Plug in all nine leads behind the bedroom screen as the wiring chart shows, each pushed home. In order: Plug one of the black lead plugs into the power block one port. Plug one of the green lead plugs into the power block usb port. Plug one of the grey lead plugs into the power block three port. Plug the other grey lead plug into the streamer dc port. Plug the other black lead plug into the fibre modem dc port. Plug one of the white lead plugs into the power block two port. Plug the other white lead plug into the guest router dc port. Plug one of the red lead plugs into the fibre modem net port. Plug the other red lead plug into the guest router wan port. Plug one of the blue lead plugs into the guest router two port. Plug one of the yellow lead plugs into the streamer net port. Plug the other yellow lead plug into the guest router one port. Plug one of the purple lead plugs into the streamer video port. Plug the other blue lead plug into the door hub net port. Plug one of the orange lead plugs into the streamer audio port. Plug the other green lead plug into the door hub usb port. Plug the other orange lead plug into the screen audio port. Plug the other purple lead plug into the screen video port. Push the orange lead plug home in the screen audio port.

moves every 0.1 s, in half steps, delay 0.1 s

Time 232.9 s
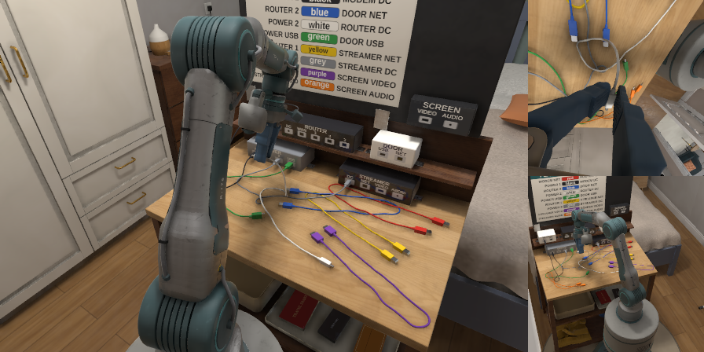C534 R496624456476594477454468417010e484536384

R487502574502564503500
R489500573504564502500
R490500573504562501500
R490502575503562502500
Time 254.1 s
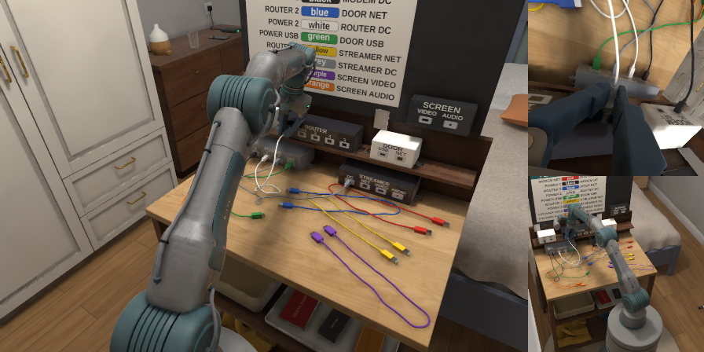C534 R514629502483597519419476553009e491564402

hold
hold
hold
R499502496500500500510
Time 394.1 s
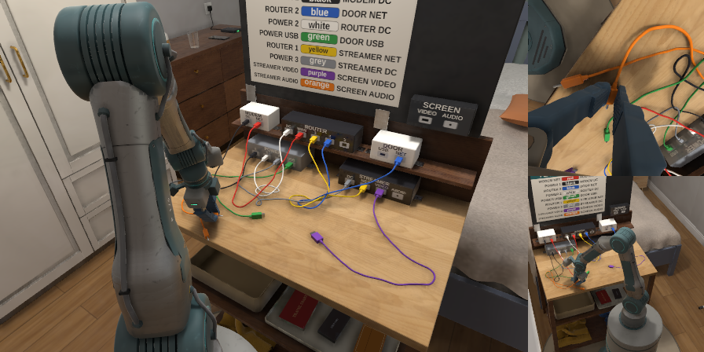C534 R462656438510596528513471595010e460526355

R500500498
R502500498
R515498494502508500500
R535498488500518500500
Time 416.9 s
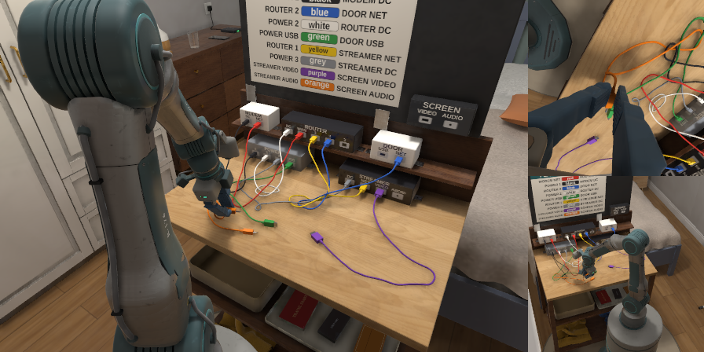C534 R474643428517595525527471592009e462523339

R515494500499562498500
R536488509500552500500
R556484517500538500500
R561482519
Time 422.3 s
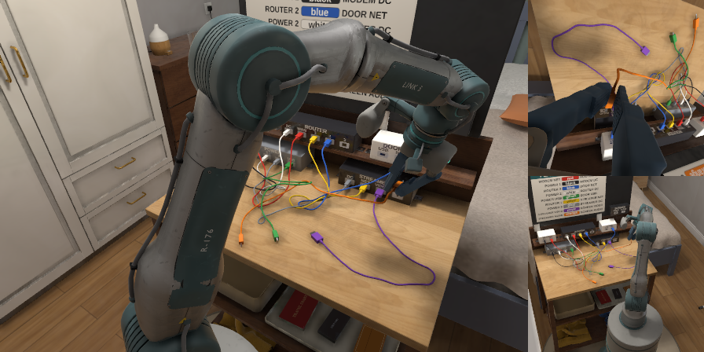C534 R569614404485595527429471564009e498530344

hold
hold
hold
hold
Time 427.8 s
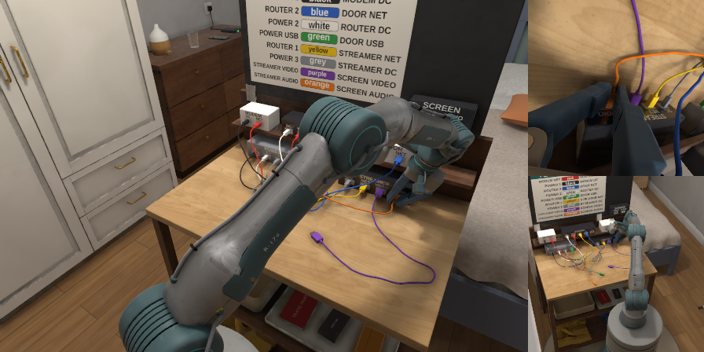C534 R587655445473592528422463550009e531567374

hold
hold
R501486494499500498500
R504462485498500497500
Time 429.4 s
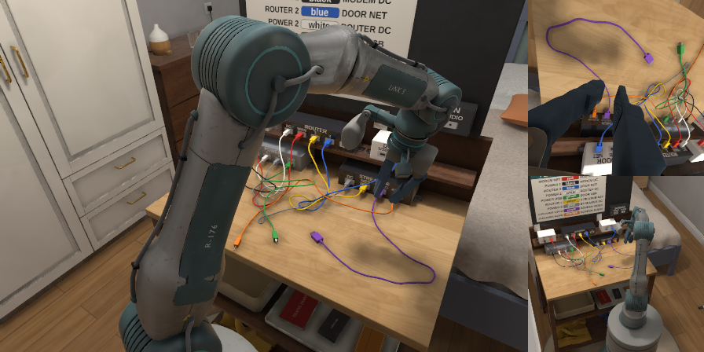C534 R564621407487597518418479553019e498531348

R472498466
R487500485497498499500
hold
R500500500498500501500
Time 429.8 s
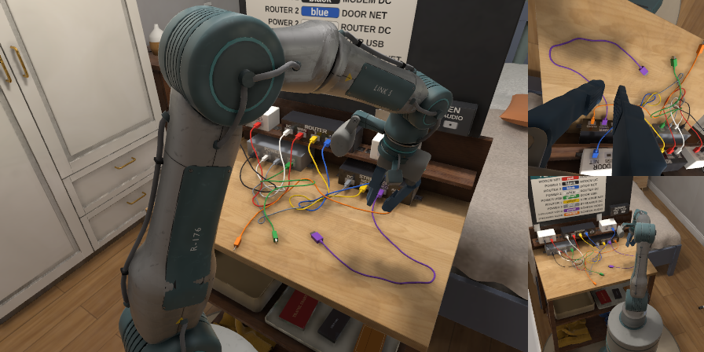C534 R559621401488598517417481553019e491527343

hold
hold
R483506504500512500507
R470510509500526500500
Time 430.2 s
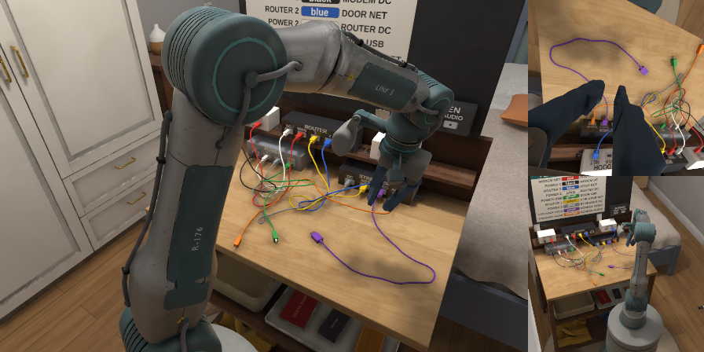C534 R559621401488598516418481554019e491528343

R455514513500542500500
R447518514500552500500
R444522517500558500500
R442522519500558500500
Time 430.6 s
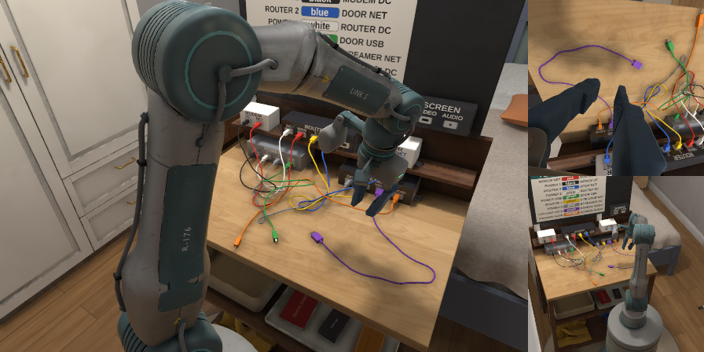C534 R550624404493598519439481577026e485526341

R442522518502558501500
R441520516502558501500
R443520518502558501500
R443520517500560500500
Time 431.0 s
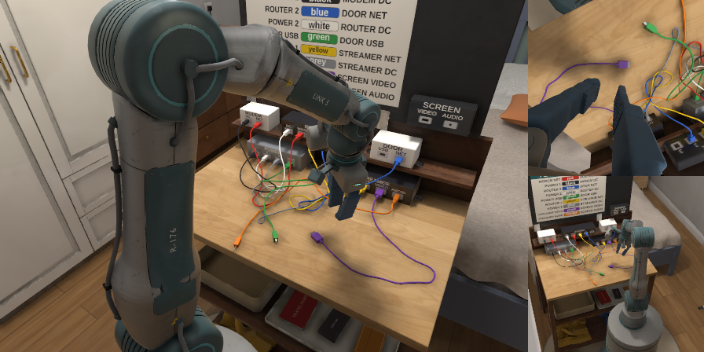C534 R539628408501598521476480595026e477524338

R442522516500560500500
R443522516502558500500
R443522516502558500500
R444522516502560500500
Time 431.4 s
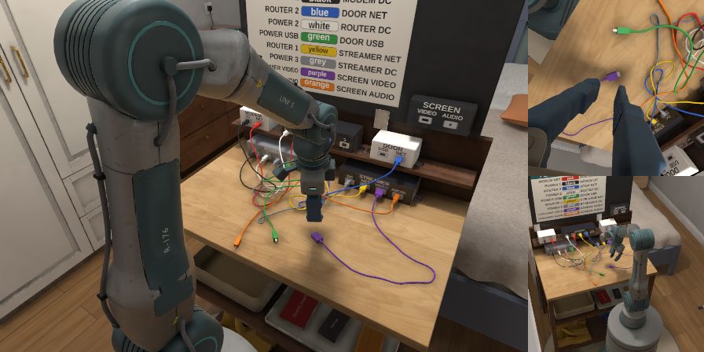C534 R527632412510598519517479596026e471523336

R444522516502560500500
R445524514502560499500
R451530513502558499500
R454536510500558500500
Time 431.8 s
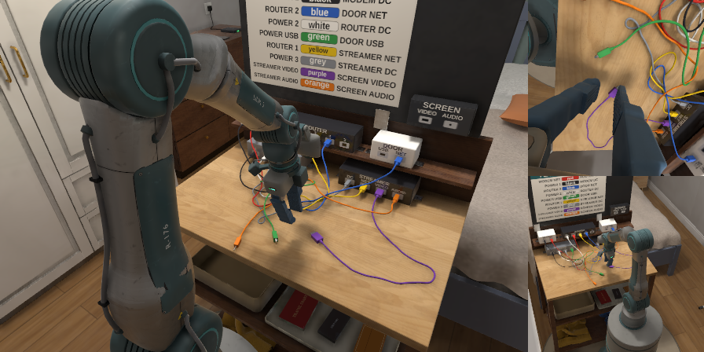C534 R516637416518597514555478580026e468523336

R459542510500560500500
R463544508500558500500
R469542506500552500500
R476538503503544499500
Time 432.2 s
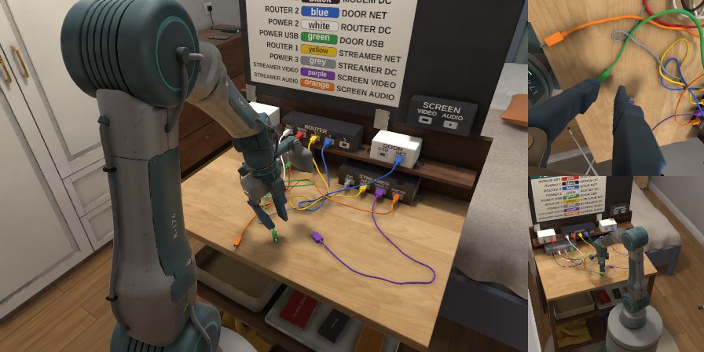C534 R508645418523597505583478552026e469524344

R486528501503530499500
R492518499500518500500
R496508499
R496506499500504500500
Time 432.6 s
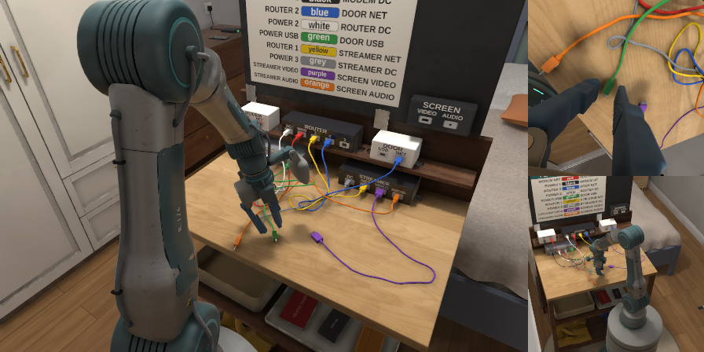C534 R505650419524597501591477534026e470525350

hold
hold
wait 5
R499512502500508500497
R501522504501514498500
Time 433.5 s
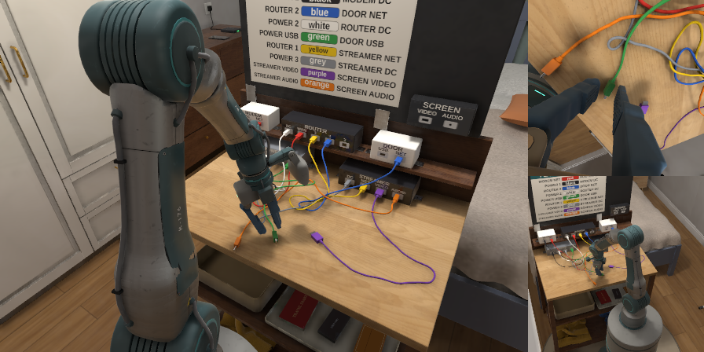C534 R505651419524597501591477533026e470525351

R505532504501512498500
R506532500500508500500
R509530498500504500500
R506526500500500500490
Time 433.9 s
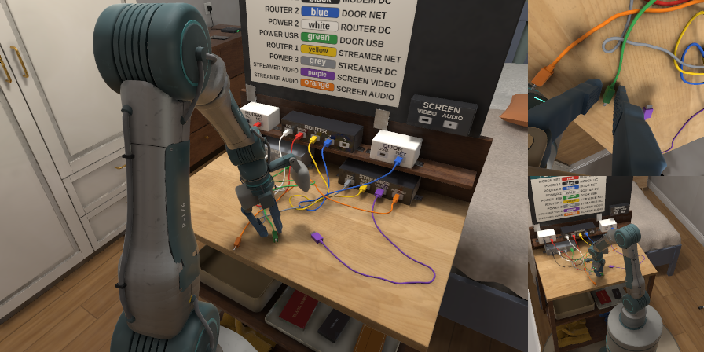C534 R506656420524597499594477526023e471527356

R503518497
R500512498
R500506498
hold
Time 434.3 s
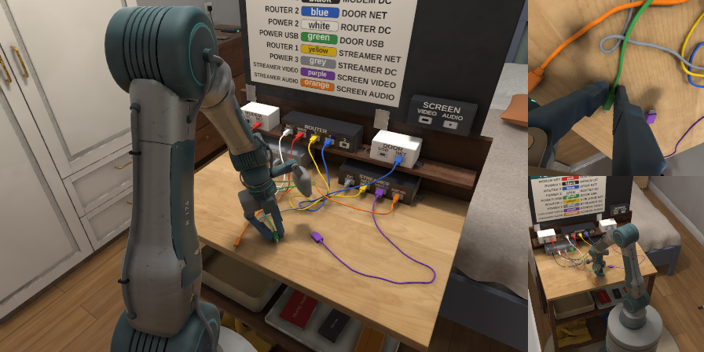C534 R507660420524597499594477526013e472528359

R500506498500500500495
hold
hold
hold
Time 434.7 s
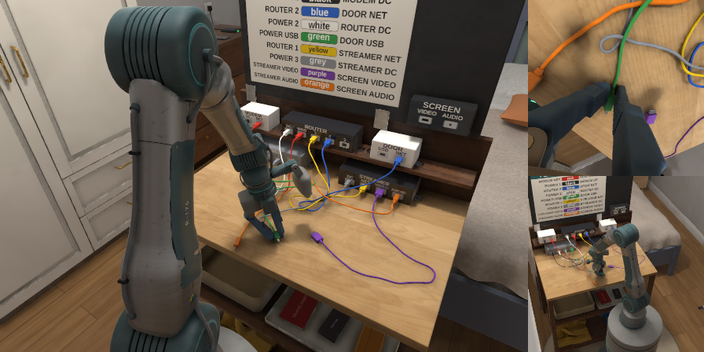C534 R507660420524597499594477526011e472528359

R500506498500500500494
hold
hold
hold
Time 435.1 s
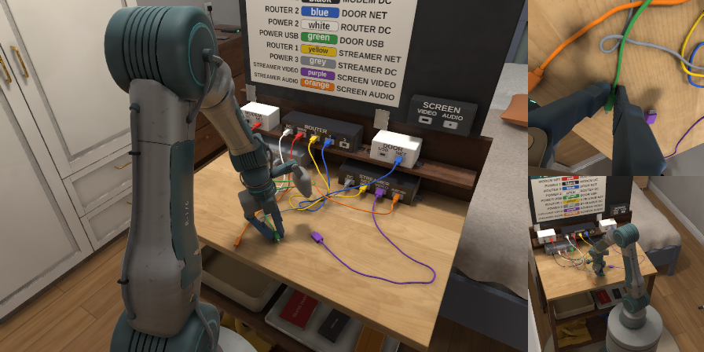C534 R507660420524597500594477526011e472528359

R500500498
R500490498
R500480498
R499470498
R498474500
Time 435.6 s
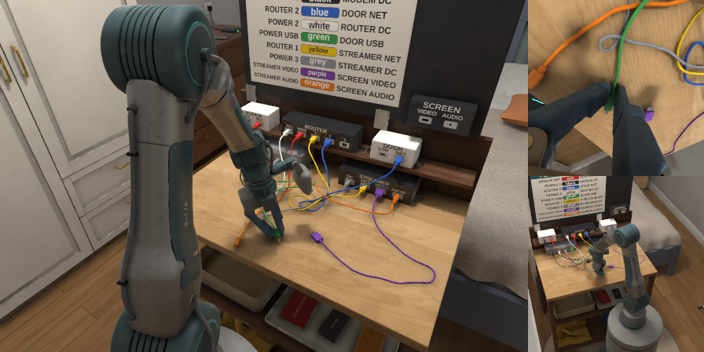C534 R507657420524597499594477526011e472528358

hold
hold
R500502498
hold
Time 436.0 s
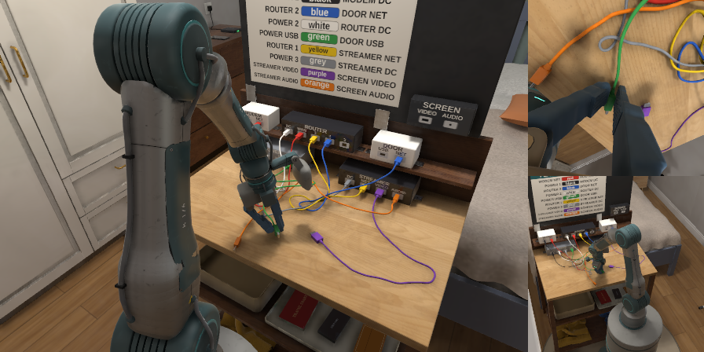C534 R507654420524597499594477526011e471527355

hold
R512482486500502498500
R524462471
R541452452502504500500
R549458444
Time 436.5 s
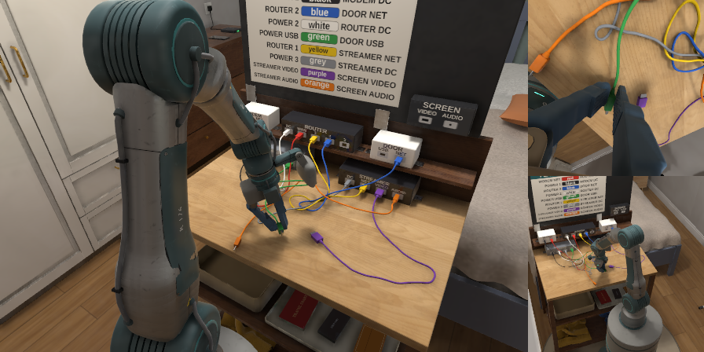C534 R510649416525597500594476525011e471525351

R548472448500504500500
R537488457
R525498471
R519502478
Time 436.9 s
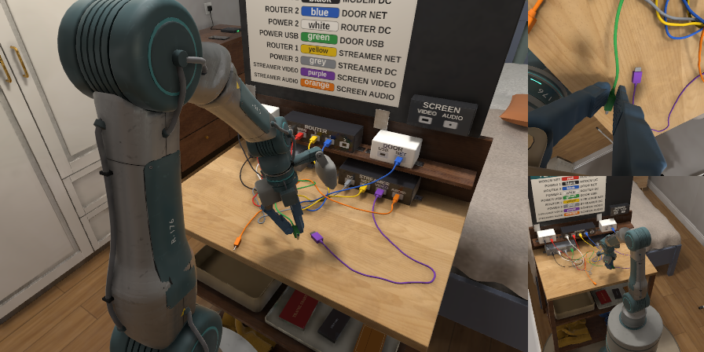C534 R519644406524597499595477523011e470523341

R527506469498502498500
R541512456
R541520454500502498500
R531524462500504498500
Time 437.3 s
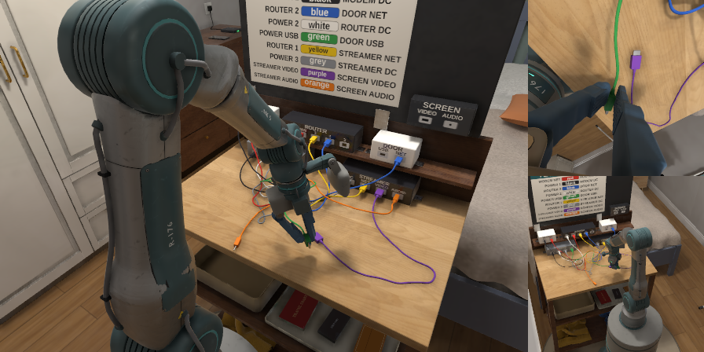C534 R526645399525597499595476522011e471523339

R517524477
R509522487
R506532491
R506544489
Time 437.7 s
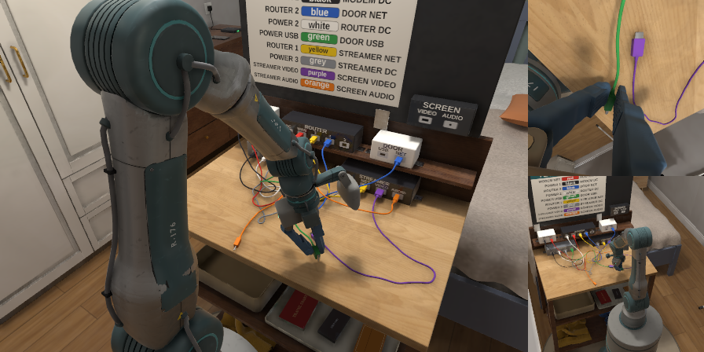C534 R529650395525597498595476521011e473523340

R506546491
R503538494500502500515
R500522498
hold
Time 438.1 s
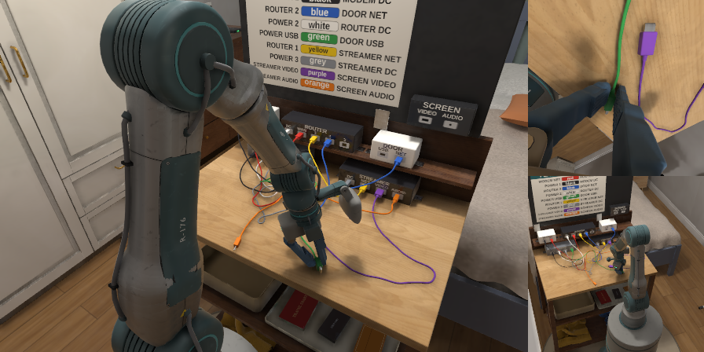C534 R531658394525597498595476520011e477525345

hold
hold
R498502498
hold
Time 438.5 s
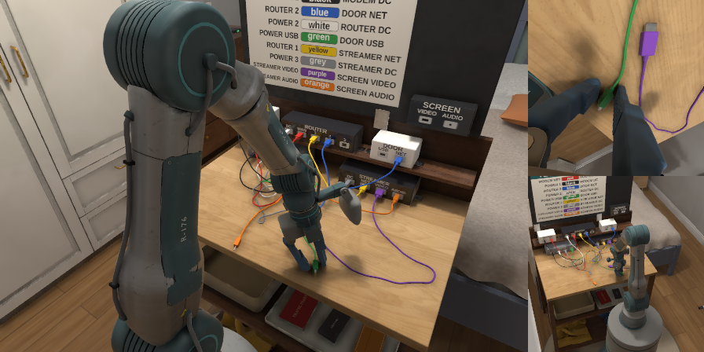C534 R531658394525597498595476520026e478525346

hold
hold
R494482499500498500500
R492464501
R489462502
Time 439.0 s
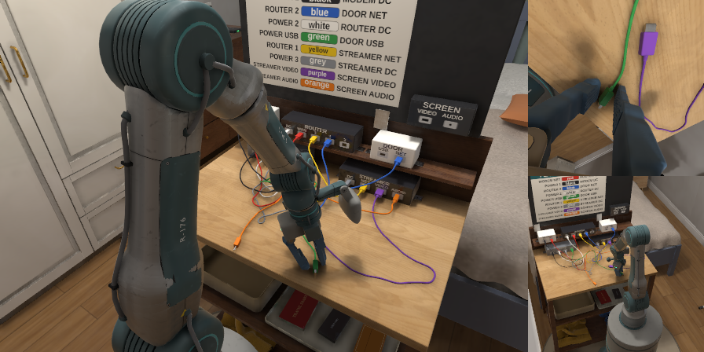C534 R530656394525597498595476521026e477525345

R492476500
R496488501
R498494502
R498498500
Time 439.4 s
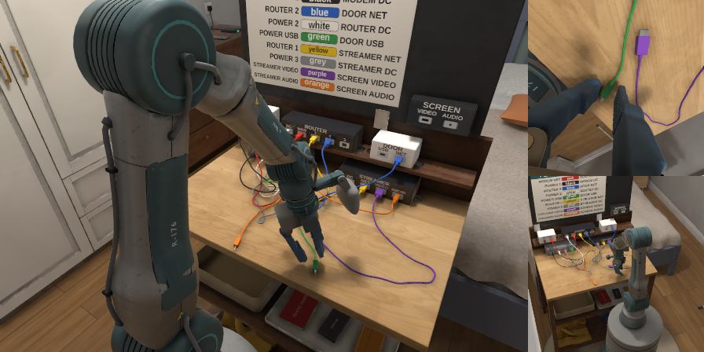C534 R529651394525597498595476521026e473524340

hold
R498500498
hold
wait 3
R507504495500512500504
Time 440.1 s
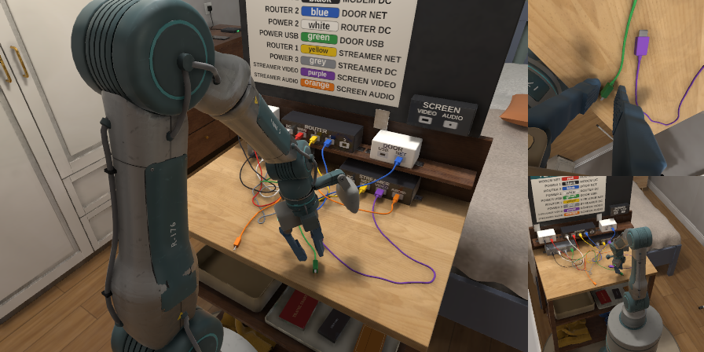C534 R529651394525597498595476521026e473523340

R514508491500526500500
R518516489500536500500
R517522490500536500500
R512526492500524500500
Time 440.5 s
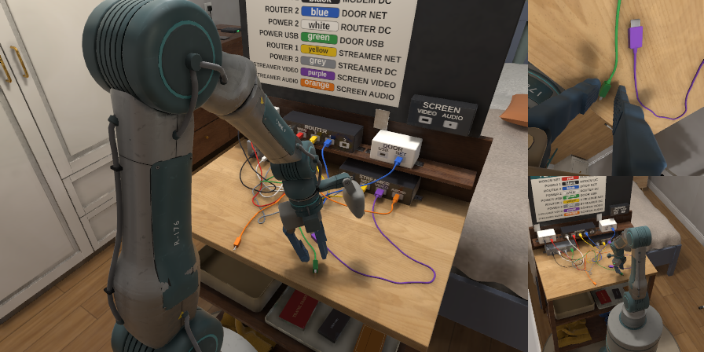C534 R531652393524597494597476506026e475524342

R506526496500510500500
R508518496
R512508497
R514502497
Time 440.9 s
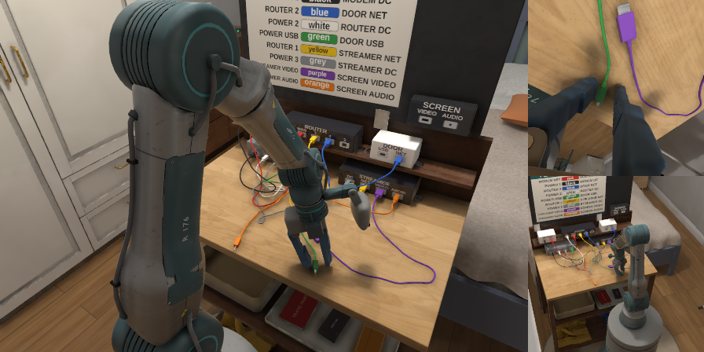C534 R534657392523597492597476495030e479526347

R510502499
R508502499
hold
hold
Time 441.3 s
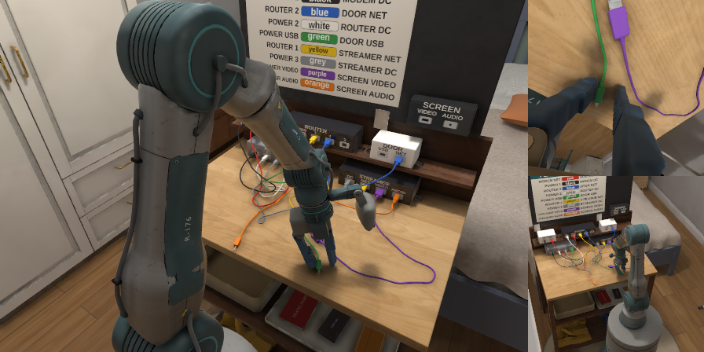C534 R536657392523597492597476495030e480526347

hold
R500502498
hold
hold
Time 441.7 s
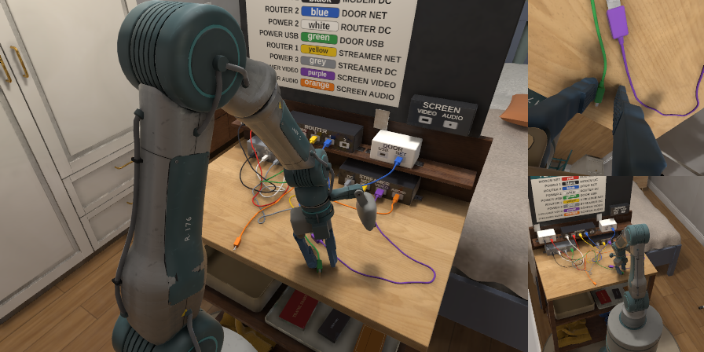C534 R536657392523597492597476495030e481526347

hold
hold
R504498500
R508494499
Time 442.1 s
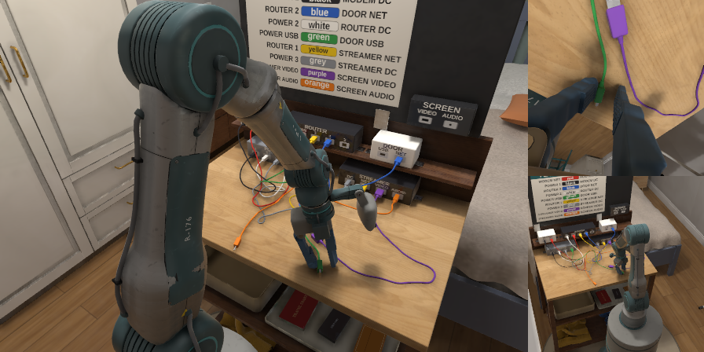C534 R537657391523597492597476495030e481526347

R510494497
R510496497
R510498497
R512500499
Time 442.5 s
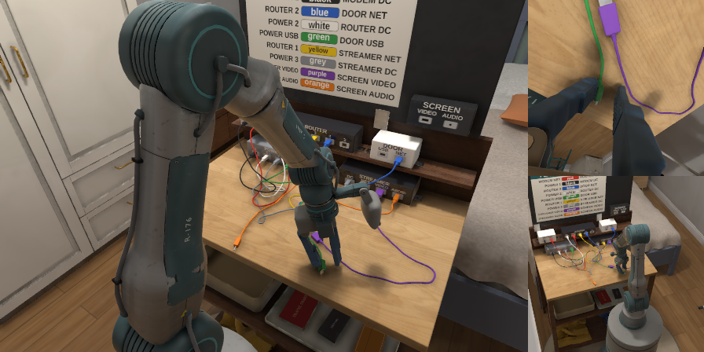C534 R539655391523597492597476495030e481526347

R510502499
R510502499
R506502498
R504502498
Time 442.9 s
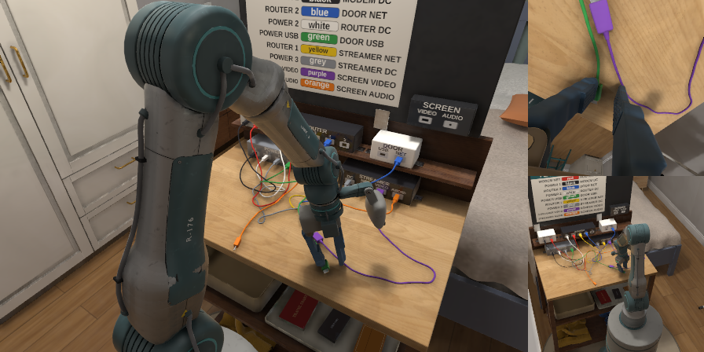C534 R541655391523597492597476495030e482526347

hold
hold
hold
hold
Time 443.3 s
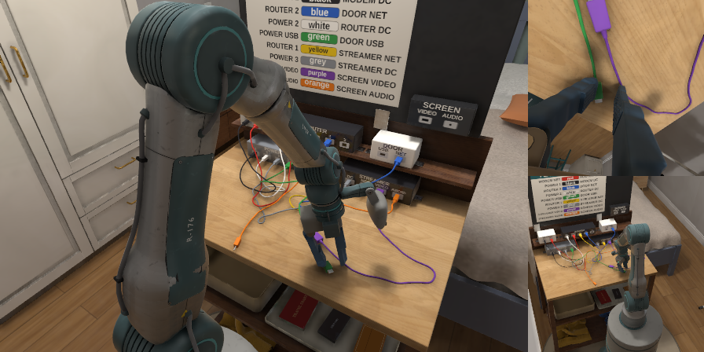C534 R542655391523597492597476495030e482526347

hold
hold
hold
R494500500496486498496
R486498503490472497500
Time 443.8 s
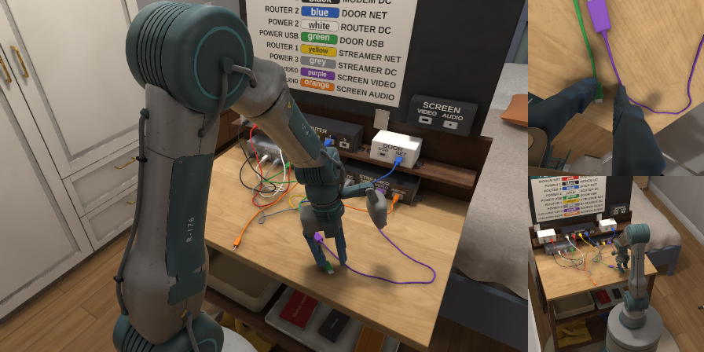C534 R542655391523597492597476495030e482526347

R480498505486460497500
R476500505486458496500
R481502504490468495500
R487502502494480497500
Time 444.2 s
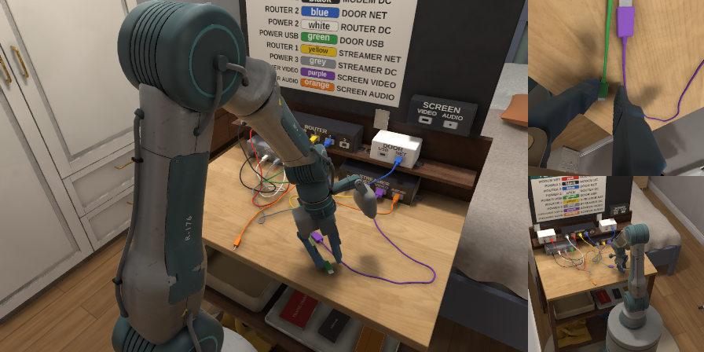C534 R538655392528595490594475521026e480526348

R494502501496490499500
hold
R498502499500498500500
hold
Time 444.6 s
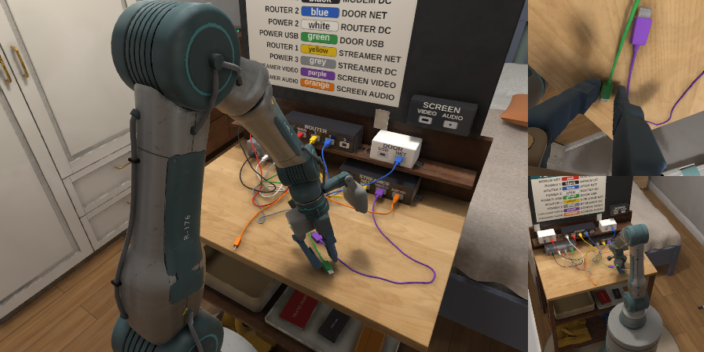C534 R537655393531595489591474531026e479526348

hold
R498502499
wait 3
R498508499502500501497
R496516501501502502500
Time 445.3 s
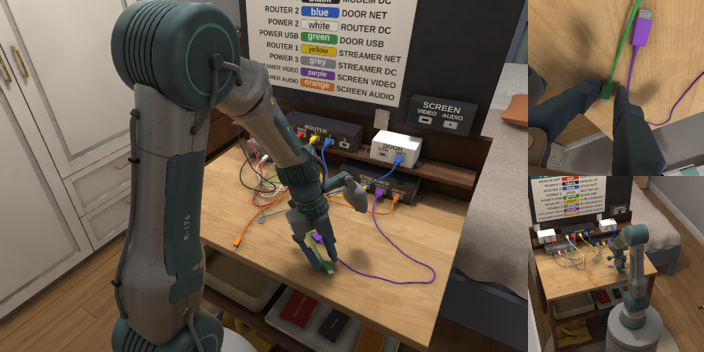C534 R537655393531595490591474532026e479526348

R496522499
R498520499499502502494
R499516498
R501512498
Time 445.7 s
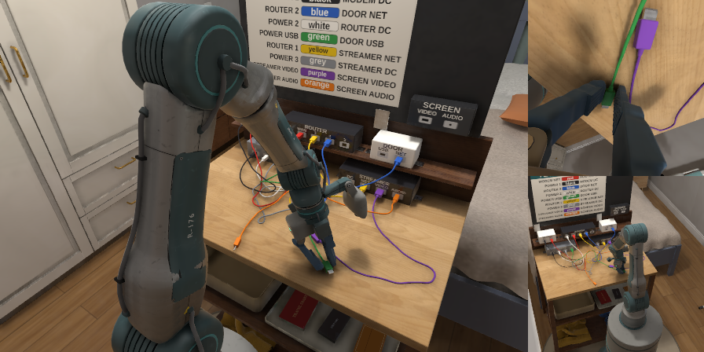C534 R536659393529595490592476531018e481527350

hold
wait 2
R501506498500500500497
hold
R501506498501500498491
